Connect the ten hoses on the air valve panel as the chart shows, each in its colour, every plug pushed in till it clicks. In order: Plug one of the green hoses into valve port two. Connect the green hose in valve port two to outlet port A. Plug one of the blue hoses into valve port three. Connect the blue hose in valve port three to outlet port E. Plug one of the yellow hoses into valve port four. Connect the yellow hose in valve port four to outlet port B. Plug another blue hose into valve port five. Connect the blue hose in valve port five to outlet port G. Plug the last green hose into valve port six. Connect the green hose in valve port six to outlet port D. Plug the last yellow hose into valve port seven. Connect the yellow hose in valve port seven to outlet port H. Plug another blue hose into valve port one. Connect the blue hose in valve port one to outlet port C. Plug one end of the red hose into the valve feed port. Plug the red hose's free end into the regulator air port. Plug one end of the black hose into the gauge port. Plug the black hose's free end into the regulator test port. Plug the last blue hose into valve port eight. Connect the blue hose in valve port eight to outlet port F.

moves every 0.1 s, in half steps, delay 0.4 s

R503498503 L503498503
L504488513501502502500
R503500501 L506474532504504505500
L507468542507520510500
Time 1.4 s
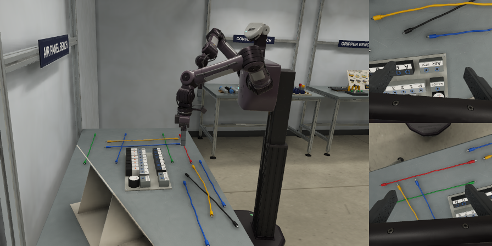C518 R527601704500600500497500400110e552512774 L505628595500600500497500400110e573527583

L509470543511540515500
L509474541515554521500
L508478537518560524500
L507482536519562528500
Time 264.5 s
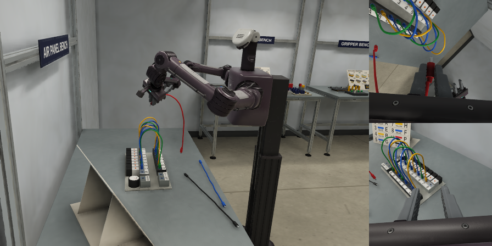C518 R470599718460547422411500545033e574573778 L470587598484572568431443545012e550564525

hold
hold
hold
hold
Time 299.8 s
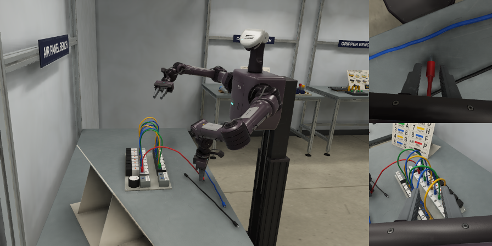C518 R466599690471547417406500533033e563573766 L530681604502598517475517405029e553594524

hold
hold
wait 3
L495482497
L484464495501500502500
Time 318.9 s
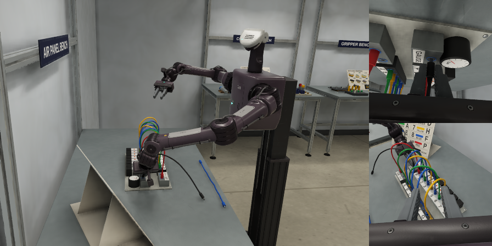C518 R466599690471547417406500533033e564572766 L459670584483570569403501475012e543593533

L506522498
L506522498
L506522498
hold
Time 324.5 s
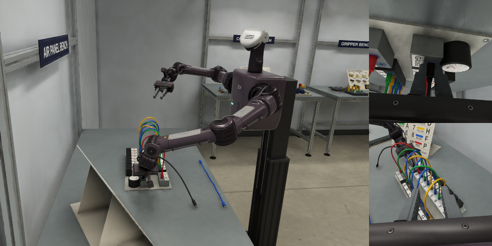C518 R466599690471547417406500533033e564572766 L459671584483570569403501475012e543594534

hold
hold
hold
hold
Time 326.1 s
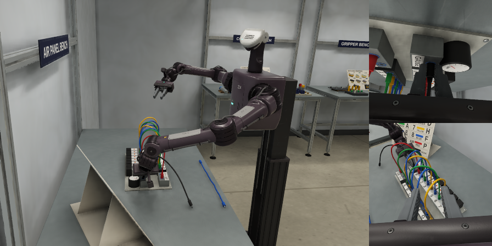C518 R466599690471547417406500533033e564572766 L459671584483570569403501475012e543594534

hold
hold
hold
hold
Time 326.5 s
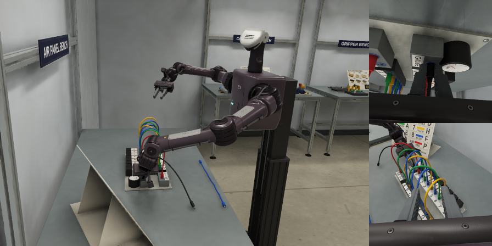C518 R466599690471547417406500533033e564572766 L459671584483570569403501475012e543594534

hold
hold
hold
hold
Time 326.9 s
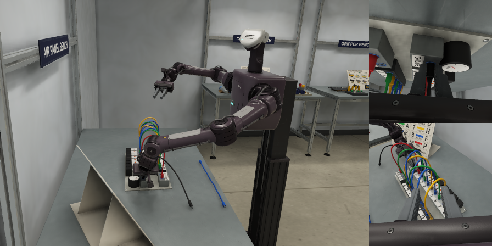C518 R466599690471547417406500533033e564572766 L459671584483570569403501475012e543594534

hold
hold
hold
hold
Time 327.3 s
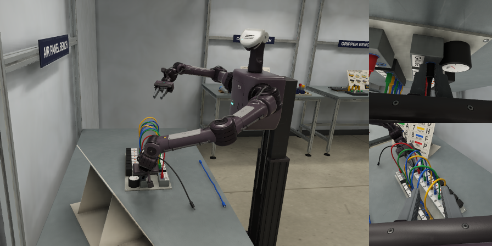C518 R466599690471547417406500533033e564572766 L459671584483570569403501475012e543594534

hold
hold
hold
hold
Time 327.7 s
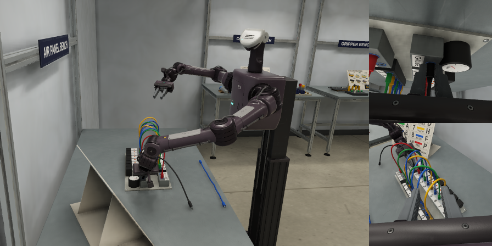C518 R466599690471547417406500533033e564572766 L459671584483570569403501475012e543594534

hold
hold
hold
hold
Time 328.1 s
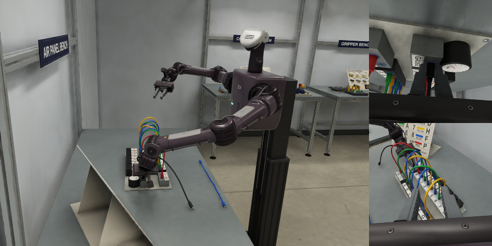C518 R466599690471547417406500533033e564572766 L459671584483570569403501475012e543594534

hold
hold
hold
hold
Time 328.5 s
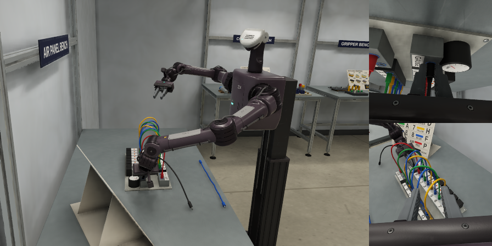C518 R466599690471547417406500533033e564572766 L459671584483570569403501475012e543594534

hold
hold
hold
hold
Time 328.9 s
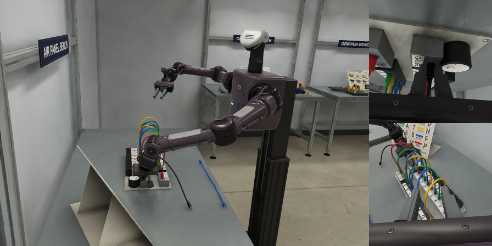C518 R466599690471547417406500533033e564572766 L459671584483570569403501475012e543594534

hold
hold
hold
hold
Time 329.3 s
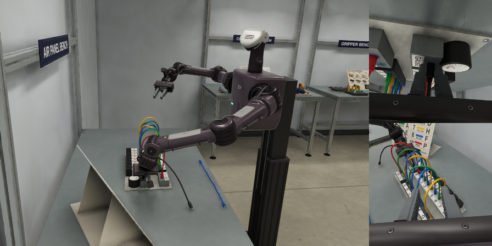C518 R466599690471547417406500533033e564572766 L459671584483570569403501475012e543594534

hold
hold
hold
hold
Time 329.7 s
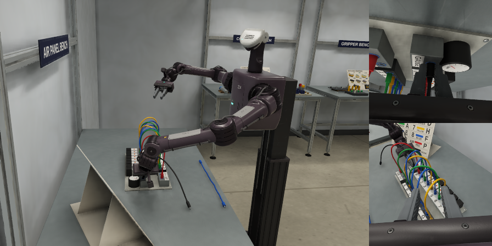C518 R466599690471547417406500533033e564572766 L459671584483570569403501475012e543594534

hold
hold
hold
hold
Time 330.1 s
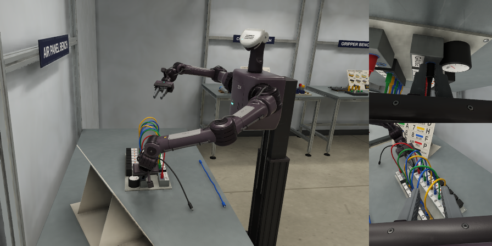C518 R466599690471547417406500533033e564572766 L459671584483570569403501475012e543594534

hold
hold
hold
hold
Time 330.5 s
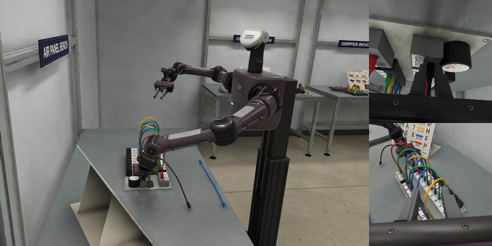C518 R466599690471547417406500533033e564572766 L459671584483570569403501475012e543594534

hold
hold
hold
hold
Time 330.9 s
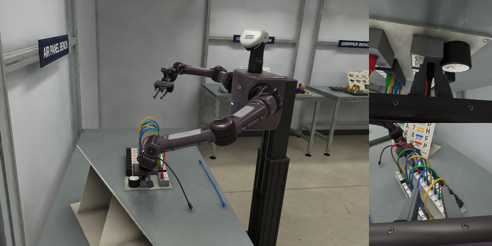C518 R466599690471547417406500533033e564572766 L459671584483570569403501475012e543594534

hold
L506504498
L506500498
L506496498499500498514
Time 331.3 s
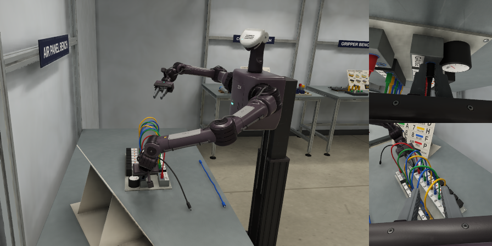C518 R466599690471547417406500533033e564572766 L459671584483570569403501475012e543594534

L506494498500500500512
hold
hold
hold
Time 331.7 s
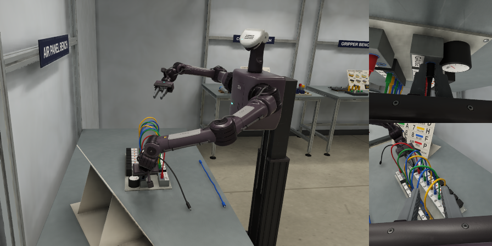C518 R466599690471547417406500533033e564572766 L459671584483570569403501475012e543594534

L505488490
L506476479
L510460465
L516448457
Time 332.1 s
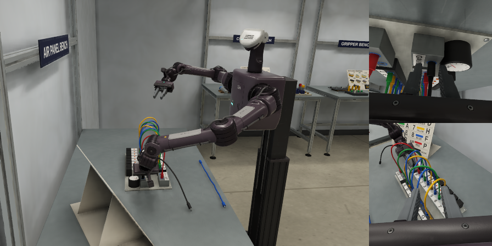C518 R466599690471547417406500533033e564572766 L459671584483570569403501475025e543594533

L522450449
L530458442502500499500
L543468430501494491500
L556474419496486480500
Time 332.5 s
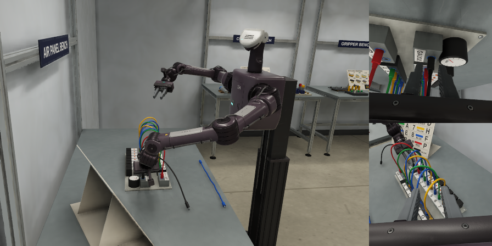C518 R466599690471547417406500533033e564572766 L460664579483571569403501475024e546590528

L570482417489476472500
L579486423482468468509e554472458
L587490431473462467500
L592492440467458468500
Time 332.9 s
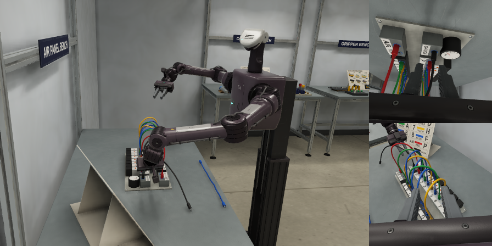C518 R466599690471547417406500533033e564572766 L468656564483571568404505471024e555585520

L598496452464454473500
L601500466462452480500
L603508482463454491500
L601514494465456496500
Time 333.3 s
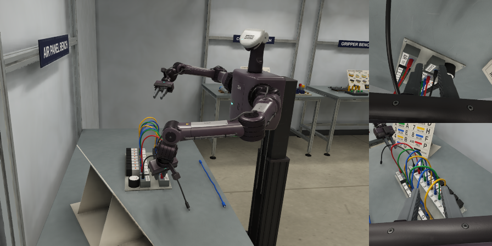C518 R466599690471547417406500533033e564573766 L485653548486585551419520445024e571579511

L589524503477462501500
L571530511489472504500
L545534511496486501500
L523530507
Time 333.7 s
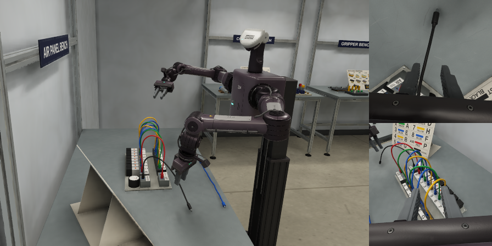C518 R466599690471547417406500533033e563572766 L508654541484597519446508416033e591576506

L509518503
hold
hold
hold
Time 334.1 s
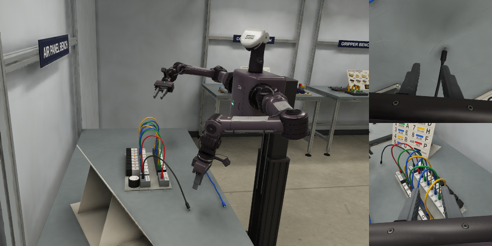C518 R466599690471547417406500533033e563572766 L521661543480598508462500407033e599575506

L502500499
hold
hold
hold
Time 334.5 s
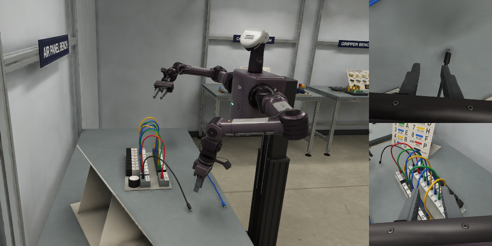C518 R466599690471547417406500533033e563572766 L521662543481598508462500408033e599575506

hold
hold
hold
hold
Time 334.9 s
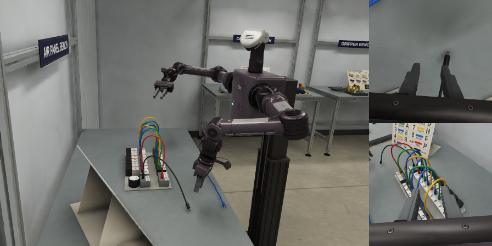C518 R466599690471547417406500533033e563572766 L521663543481598508462500408033e599575506

hold
hold
hold
hold
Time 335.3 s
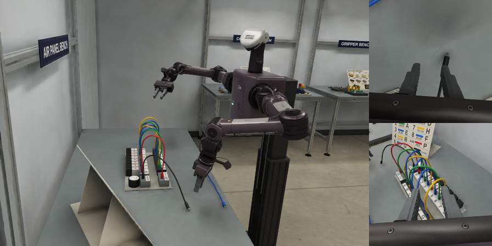C518 R466599690471547417406500533033e563572766 L521662543481598508462500408033e599575506

hold
hold
hold
hold
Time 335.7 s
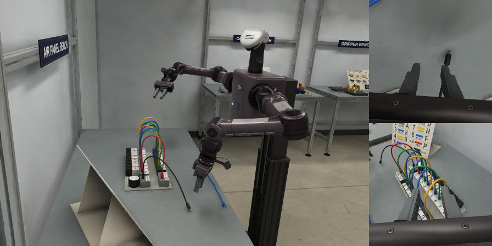C518 R466599690471547417406500533033e563572766 L521662543481598508462500408033e599575506

hold
hold
hold
hold
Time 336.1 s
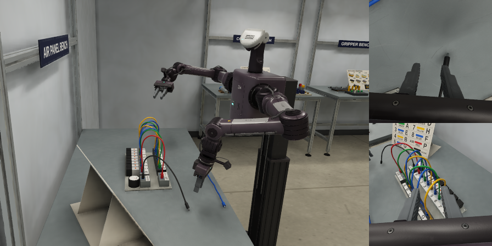C518 R466599690471547417406500533033e563572766 L521662543481598508462500408033e599575506

hold
hold
hold
hold
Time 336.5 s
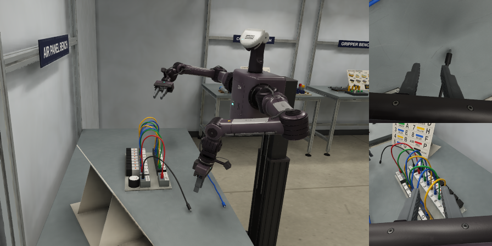C518 R466599690471547417406500533033e563572766 L521662543481598508462500408033e599575506

hold
hold
hold
hold
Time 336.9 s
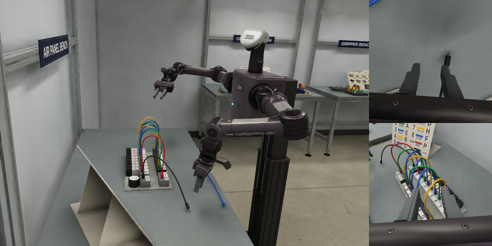C518 R466599690471547417406500533033e563572766 L521662543481598508462500408033e599575506

hold
hold
hold
hold
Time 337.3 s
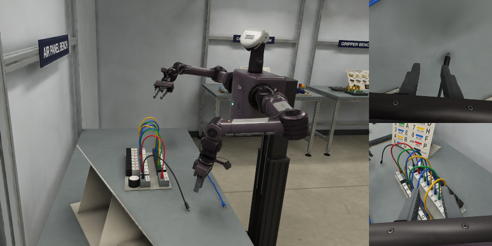C518 R466599690471547417406500533033e563572766 L521662543481598508462500408033e599575506

hold
hold
hold
hold
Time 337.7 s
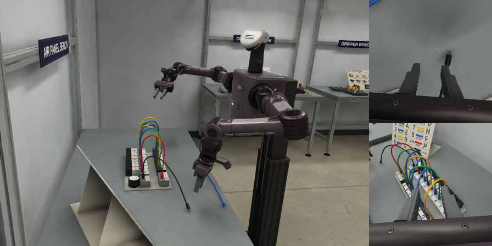C518 R466599690471547417406500533033e563572766 L521662543481598508462500408033e599575506

hold
hold
hold
hold
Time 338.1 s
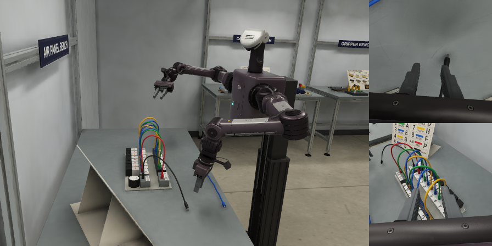C518 R466599690471547417406500533033e563572766 L521662543481598508462500408033e599575506

hold
hold
hold
hold
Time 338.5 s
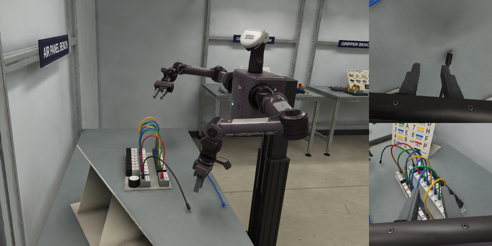C518 R466599690471547417406500533033e563572766 L521662543481598508462500408033e599575506

hold
hold
hold
hold
